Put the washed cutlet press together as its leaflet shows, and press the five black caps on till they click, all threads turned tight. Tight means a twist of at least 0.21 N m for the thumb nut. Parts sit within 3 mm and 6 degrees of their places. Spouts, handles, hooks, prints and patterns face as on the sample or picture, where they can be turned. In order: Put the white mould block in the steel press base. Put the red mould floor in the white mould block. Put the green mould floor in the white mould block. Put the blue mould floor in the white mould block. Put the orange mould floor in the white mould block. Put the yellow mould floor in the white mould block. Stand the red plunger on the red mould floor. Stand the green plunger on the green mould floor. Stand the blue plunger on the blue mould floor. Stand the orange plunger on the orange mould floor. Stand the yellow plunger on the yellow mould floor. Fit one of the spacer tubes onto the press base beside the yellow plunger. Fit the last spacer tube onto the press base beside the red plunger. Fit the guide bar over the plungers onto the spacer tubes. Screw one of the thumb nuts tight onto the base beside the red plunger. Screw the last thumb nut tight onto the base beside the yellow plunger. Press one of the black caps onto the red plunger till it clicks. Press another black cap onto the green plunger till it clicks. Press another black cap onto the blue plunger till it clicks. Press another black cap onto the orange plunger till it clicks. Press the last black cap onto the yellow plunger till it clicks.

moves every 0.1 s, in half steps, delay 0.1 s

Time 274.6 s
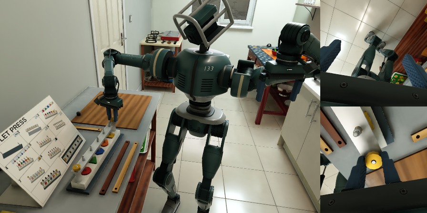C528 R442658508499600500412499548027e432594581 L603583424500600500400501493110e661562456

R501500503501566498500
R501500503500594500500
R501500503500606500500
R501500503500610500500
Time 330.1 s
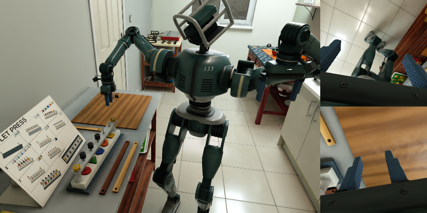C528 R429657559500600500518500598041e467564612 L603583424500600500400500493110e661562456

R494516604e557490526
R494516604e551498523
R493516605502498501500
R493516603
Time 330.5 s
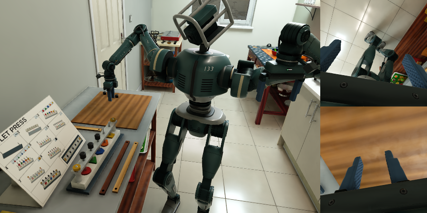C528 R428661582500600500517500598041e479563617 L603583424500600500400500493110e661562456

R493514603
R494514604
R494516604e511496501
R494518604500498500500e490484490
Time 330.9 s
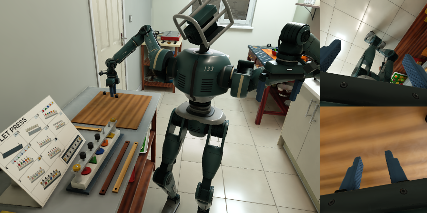C528 R427664604500600500517500599041e484564620 L603583424500600500400500493110e661562456

R494520604e483486489
R494522599e477498492
R495522590e473508495
R495524563e475512496
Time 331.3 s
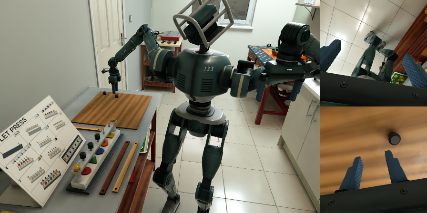C528 R426669626501600499516501599041e480564618 L603583424500600500400500493110e661562456

R496524537e482516499
R499514515502500501500e493510501
R500504504
hold
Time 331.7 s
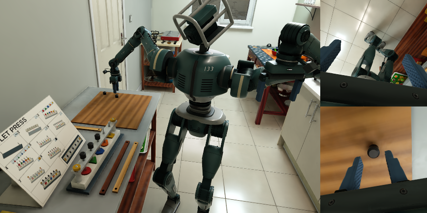C528 R425673633500600500516500599041e477566618 L603583424500600500400500493110e661562456

hold
R501512498
R502524496
R501534498
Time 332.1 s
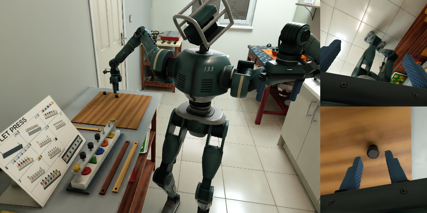C528 R426674633500600500516500599041e477567618 L603583424500600500400500493110e661562456

R500536500
R498532499
R500520500
R500510500
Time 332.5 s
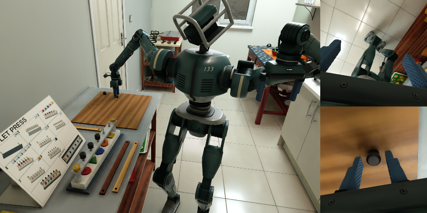C528 R426681633500600500516500599041e474571619 L603583424500600500400500493110e661562456

hold
hold
R501500498500500500460
hold
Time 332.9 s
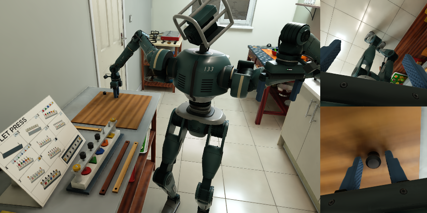C528 R426682633500600500516500599039e474572619 L603583424500600500400500493110e661562456

R500500500
hold
hold
hold
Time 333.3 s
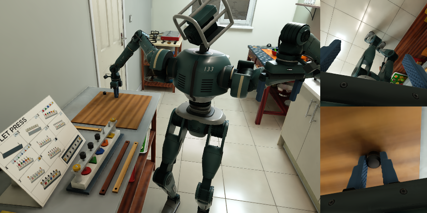C528 R426682633500600500516500599024e474572619 L603583424500600500400500493110e661562456

R500480496
R501460489
R505448462
R507448429
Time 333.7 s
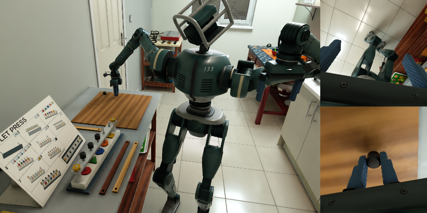C528 R426675629500600500516500599023e475565617 L603583424500600500400501493110e661562456

R507456406e496440469
R507466397498502499500e489448465
R509474394e481454460
R509480391e476458455
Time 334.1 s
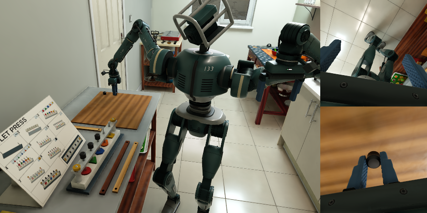C528 R428667608500600500517500599023e473552609 L603583424501600500400501493110e661562456

R509482391e471462453
R509484391498502499500e470466450
R509482394e471470448
R509482394e472474446
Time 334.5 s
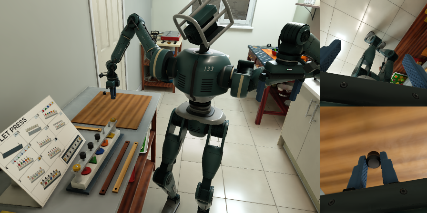C528 R429663584500600500517500599023e466544597 L603583424501600500400501493110e661562456

R508482393e472476446
R508482393498502499500e472482446
R508482393e473484445
R509482391e475488446
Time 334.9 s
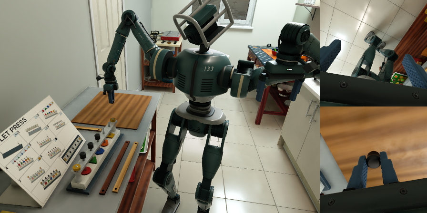C528 R431659560500600500518500598023e460539584 L603583424501600500400501493110e661562456

R509482391500502500500e475494450
R509482391e472510471
R506482392e467526494
R506482392e463528485
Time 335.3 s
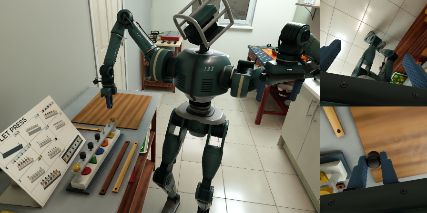C528 R433655537500600501518499598023e454541577 L603583424500600500400501493110e661562456

R506482392498502499500e463520460
R508482393e466514445
R506482392e470512438
R506482392e474510429
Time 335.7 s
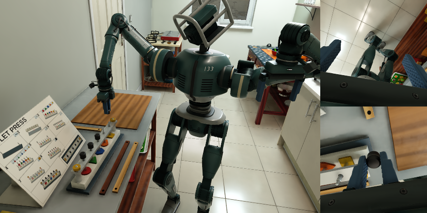C528 R434651513500600501519499598023e446544566 L603583424500600500400501493110e661562456

R507480390e478510427
R507482390498502499500e477520433
R507486395e474530438
R505490403e479530439
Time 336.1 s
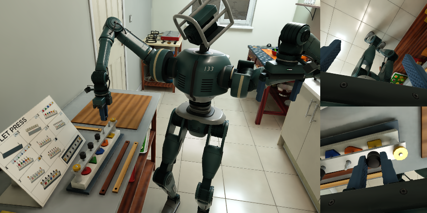C528 R436647490500600501520499598023e441549550 L603583424500600500400501493110e661562456

R504504429e483528452
R504516459e486528472
R501512482e491518488
Re496506498
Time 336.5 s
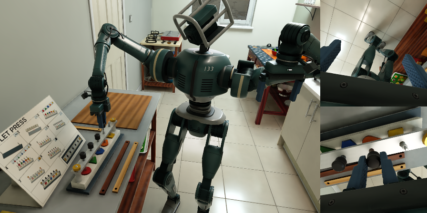C528 R436649479501600501520499598023e438554542 L603583424500600500400501493110e661562456

R500500500
hold
hold
R502502496
R506506494
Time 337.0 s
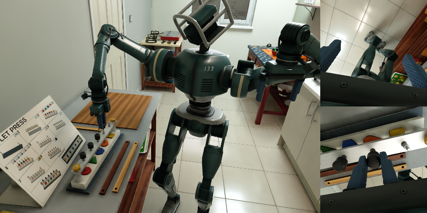C528 R436649479500600500520500598023e438554542 L603583424500600500400501493110e661562456

R505508496502500501500
R502510496
R501510498
R500510500
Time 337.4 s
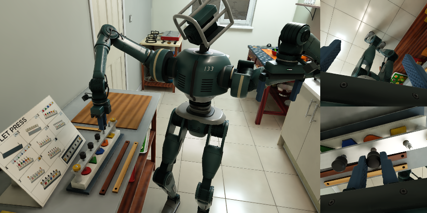C528 R437651478500600501520499598023e438554540 L603583424500600500400500493110e661562456

R500512500
R500512500
R500510500
R501514503
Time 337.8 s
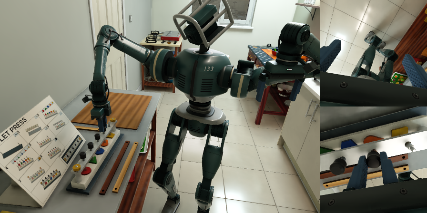C528 R437653478500600501520499598023e438555539 L603583424500600500400500493110e661562456

R499518502500500500500
R499522502
R501526503
R501530503
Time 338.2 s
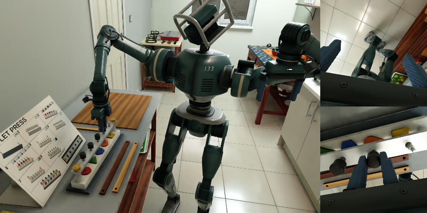C528 R437653478499600501520500598023e438555538 L603583424500600500400500493110e661562456

R498502499
hold
hold
hold
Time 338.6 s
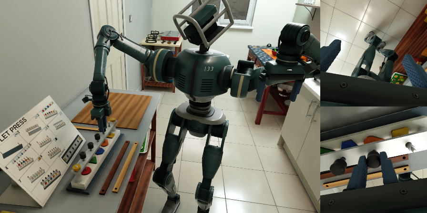C528 R437653478500600501520499598023e438555539 L603583424501600500400501493110e661562456

hold
hold
R500500500
hold
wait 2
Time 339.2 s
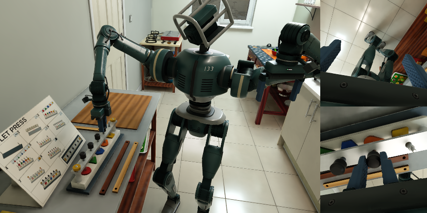C528 R437653478500600501520499598023e438555539 L603583424500600500400500493110e661562456

R500502500500500500511
hold
R502502501
hold
hold
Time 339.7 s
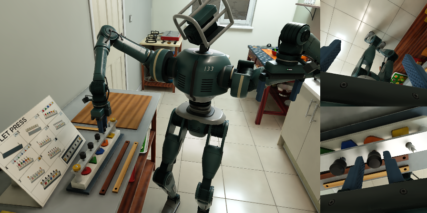C528 R437654478500600501520499598034e438555539 L603583424500600500400500493110e661562456

hold
R499482502500498500500
R494464508500492500500
R479454527500482500500
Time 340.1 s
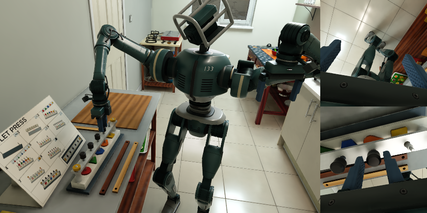C528 R437650479500600501517499598034e438554541 L603583424500600500400500493110e661562456

R460452549500472500500
R448460563498466499500
R443472572500464500500
R441480575500464500500
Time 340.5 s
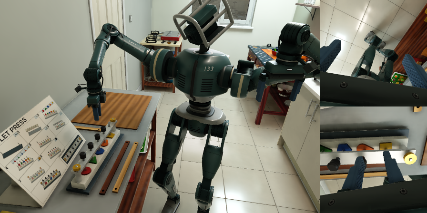C528 R426641492500600500494500600034e436557560 L603583424500600500400500493110e661562456

R441484575500466500500
R441486577499466502500
R439488576501464503500
R439490576502464501500
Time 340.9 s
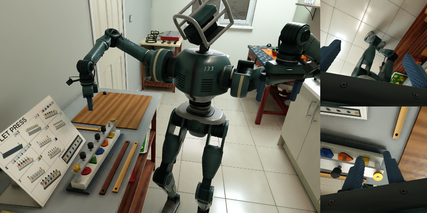C528 R414637508500600499468501595034e437566578 L603583424500600500400500493110e661562456

R438490578502464501500
R437488580502464501500
R437488580501466503500
R438490578501466503500
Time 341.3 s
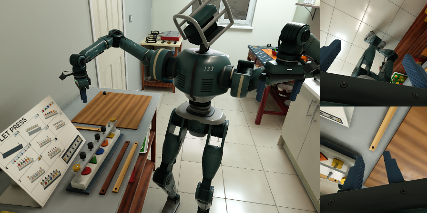C528 R400635525500600500444500583034e441566587 L603583424500600500400500493110e661562456

R438490578502464501500
R436494577502464501500
R438498578500464500500
R442508573500466500500
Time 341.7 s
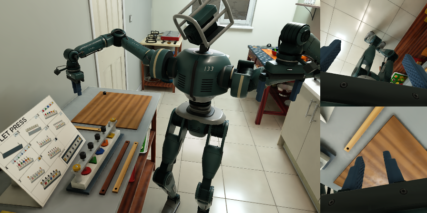C528 R387634542501600500425501566034e443567590 L603583424500600500400500493110e661562456

R447518565501470503500
R466528543501478503500
R482530520502486501500
R494520506
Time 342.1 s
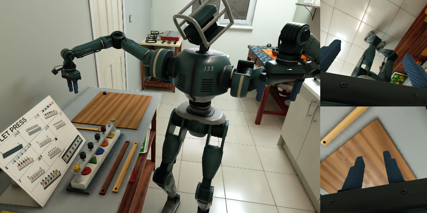C528 R379639552500600500414500552034e441570591 L603583424500600500400500493110e661562456

hold
hold
R500500500
hold
R501498494498498499500
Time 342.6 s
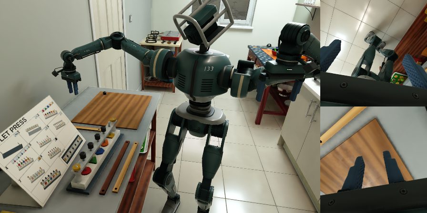C528 R379640552500600500414500551034e441571591 L603583424500600500400500493110e661562456

R507492483497496501500
R514486466497490501500
R522478451496484500500e499490493
R531472433493478501500e501482489
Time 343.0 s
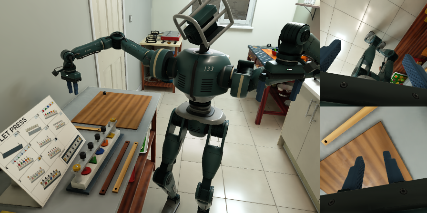C528 R382637546500600498411501545034e441570590 L603583424501600500400501493110e661562456

R541464420493472501500e502478488
R554460411493468501500e500478484
R567458404493464501500e500478484
R581456400495458502500e501478482
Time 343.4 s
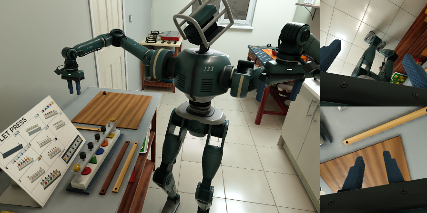C528 R393629526500600493403502522034e441565587 L603583424501600500400501493110e661562456

R593456402495454502500e501476478
R606460407496452503500e500476475
R617466417497450501500e500476475
R622472429499448502500e499478472
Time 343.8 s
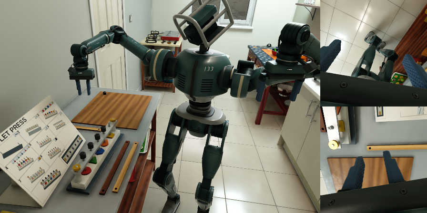C528 R416620506501600492401500486034e441559581 L603583424501600500400501493110e661562456

R624478442501448503500e497482471
R623482457502450501500e497484471
R617488472504452502500e497486471
R608496485504456502500e498488474
